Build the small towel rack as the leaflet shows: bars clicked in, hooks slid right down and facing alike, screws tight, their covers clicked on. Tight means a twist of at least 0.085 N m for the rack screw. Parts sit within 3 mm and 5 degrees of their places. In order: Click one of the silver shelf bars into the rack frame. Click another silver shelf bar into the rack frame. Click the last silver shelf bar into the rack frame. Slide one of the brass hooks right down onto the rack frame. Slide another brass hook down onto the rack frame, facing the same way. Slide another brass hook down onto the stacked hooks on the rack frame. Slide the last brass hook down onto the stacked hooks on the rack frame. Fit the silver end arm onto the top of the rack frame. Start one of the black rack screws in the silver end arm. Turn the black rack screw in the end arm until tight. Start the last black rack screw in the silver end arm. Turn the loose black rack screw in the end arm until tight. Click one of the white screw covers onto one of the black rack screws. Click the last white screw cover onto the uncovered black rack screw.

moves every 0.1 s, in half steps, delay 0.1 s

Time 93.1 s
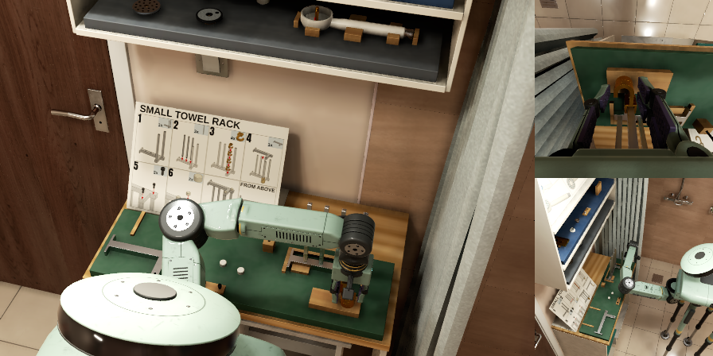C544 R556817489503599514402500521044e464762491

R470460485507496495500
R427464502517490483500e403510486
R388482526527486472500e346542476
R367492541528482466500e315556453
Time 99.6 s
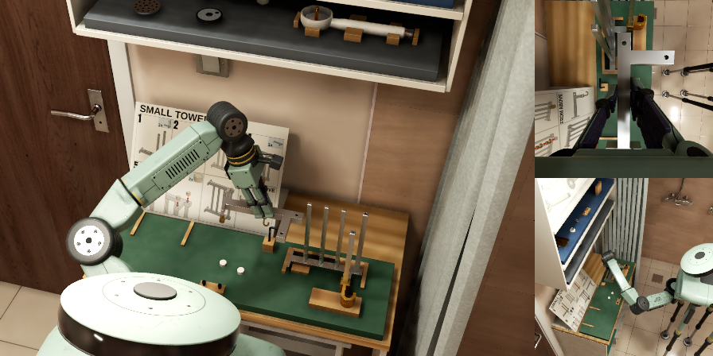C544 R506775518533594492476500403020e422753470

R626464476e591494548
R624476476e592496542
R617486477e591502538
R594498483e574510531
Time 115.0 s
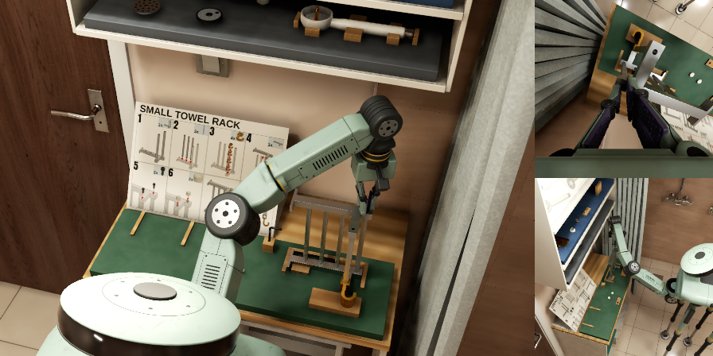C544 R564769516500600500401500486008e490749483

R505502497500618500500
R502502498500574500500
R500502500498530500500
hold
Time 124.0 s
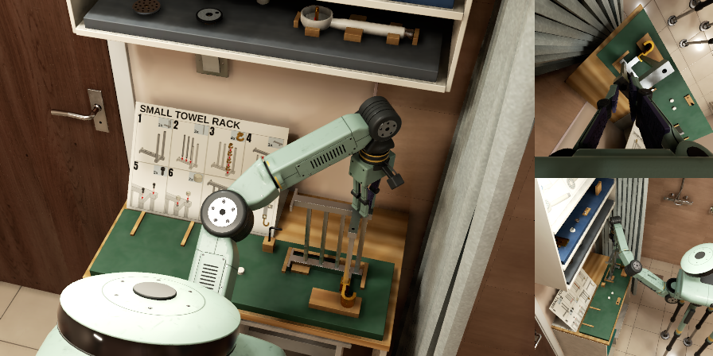C544 R563769516500600500419500441017e488744481

R497500493500376500500e491490494
R499500494500376500500e494498499
R499500494500376500500e496500499
R501500494500374500500e498500500
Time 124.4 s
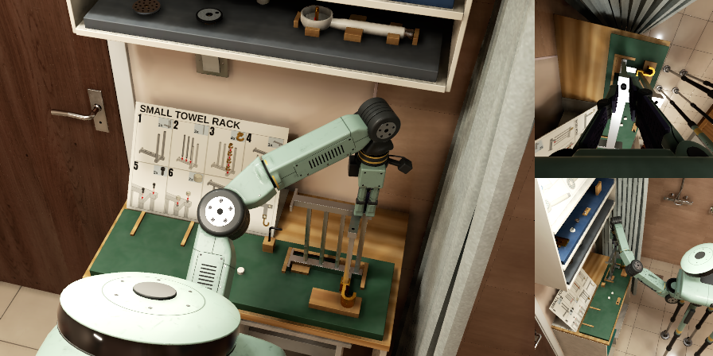C544 R562769514500600500506500400017e486742480

R503500494500374500500e500500500
R505500495500376500500e502502500
R505500495500374500500e502502500
R505500497500376500500e504500499
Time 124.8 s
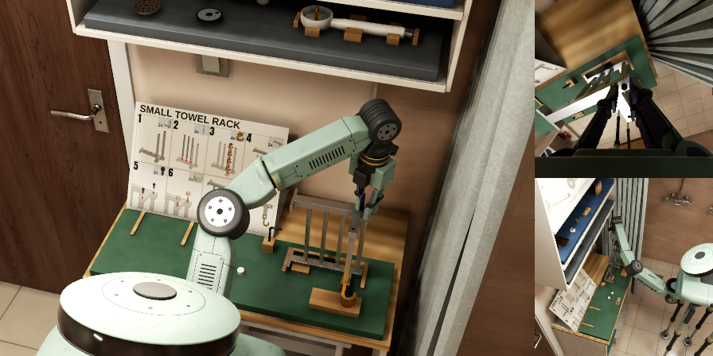C544 R563769513500600500575500434017e486742480

R506500499500378500500e506500499
R508498501500376500500e509500497
R508500501500374500500e508500499
R506500501500374500500e508502499
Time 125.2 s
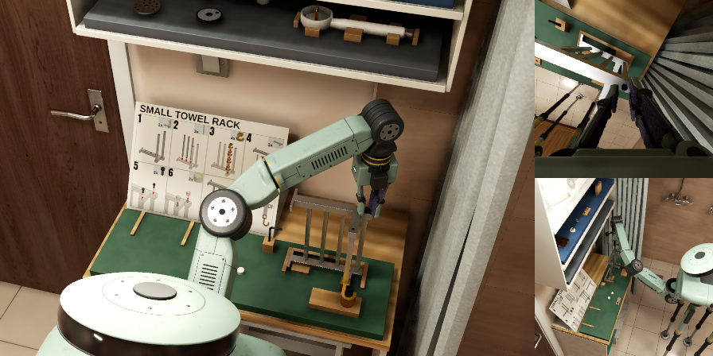C544 R564769513500600500596500528017e487742480

R506500503500374500500
R503500507500374500500e508500499
R503498507500380500500e506504501
R501500504500414500500
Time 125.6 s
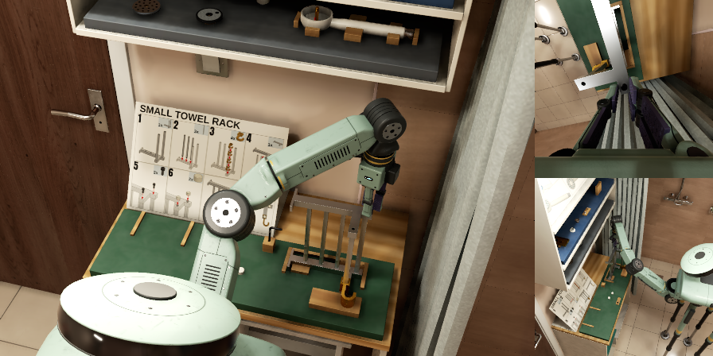C544 R565769514500600500538500592017e489742479

R502500502500462500483
hold
hold
hold
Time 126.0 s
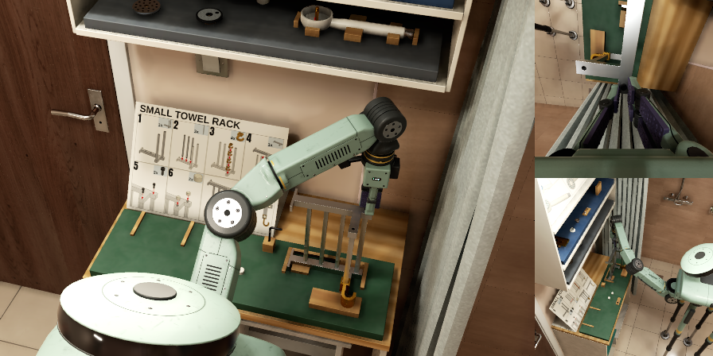C544 R565769514500600500512500599010e489742479

hold
hold
hold
hold
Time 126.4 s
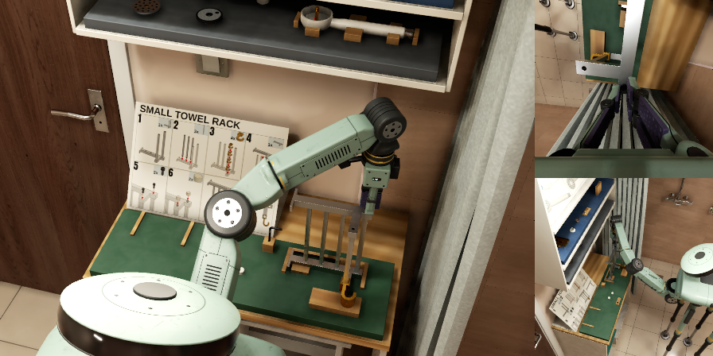C544 R565769514500600500512500599009e489742479

R500500500500504500500
R498502498500540500500
R499502496500588500500
R497502493500618500500
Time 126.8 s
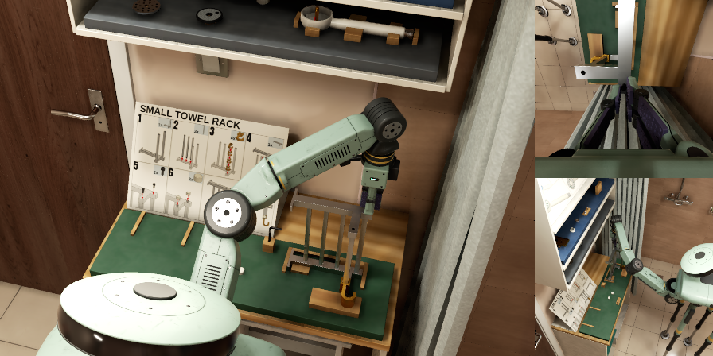C544 R565769514500600500531500595009e489742480

R495502495500622500500
R495502495500622500500
R492502497500626500500
R492502499500624500500
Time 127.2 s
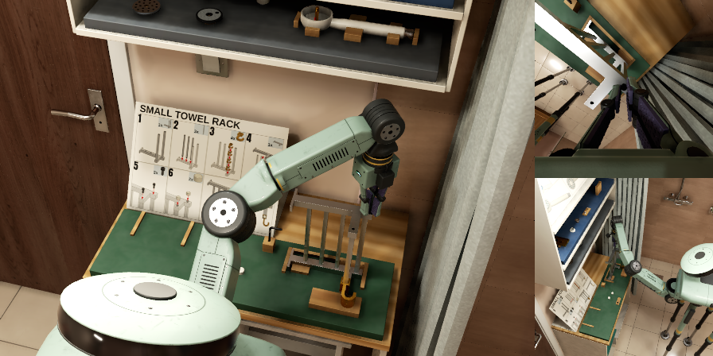C544 R564769513500600500593500537008e488745482

R492502499500626502500
R492502501500624502500
R493502503498624502500
R493502505498624502500e498504502
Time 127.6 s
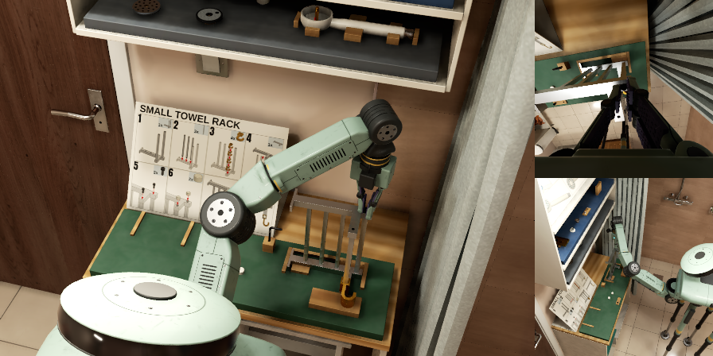C544 R563769513500600501586500450008e488748484

R493502505500624500500
R495502505500624500500e494498499
R497502506500626500500
R499502508500626502500e503498496
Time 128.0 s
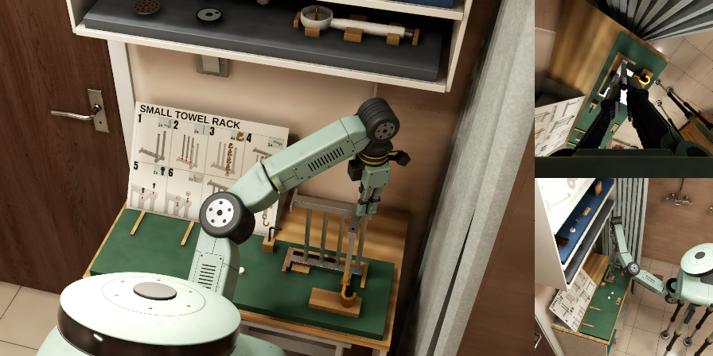C544 R562769514501600500515500401008e487749484

R499502506500624502500e503496496
R501502506500624500500
R501502506500624500500e504500499
R503502505500626500500
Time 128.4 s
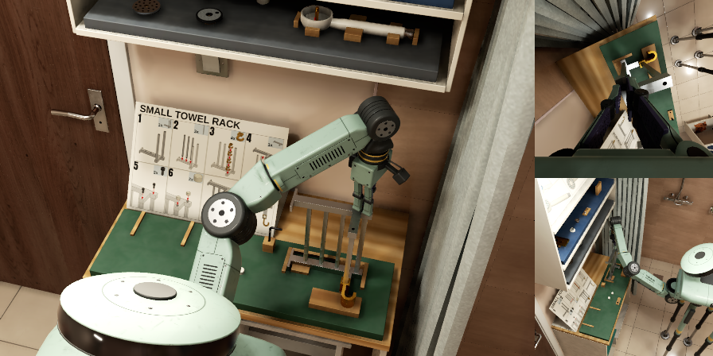C544 R563769515500600500441500419008e488749484

R504502503502624500500e506498499
R504502503502626500500
R506502501502626500500e507498497
R504502499500626500500
